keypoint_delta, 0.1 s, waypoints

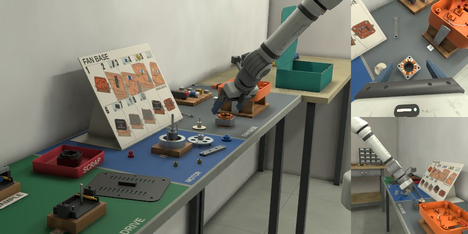R 183 438 1740, -32 76 56, 86 -2 52, 91. Camera 498, 1 26 97, 100 -2 0

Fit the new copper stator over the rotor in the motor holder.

R514497519487501442457516480
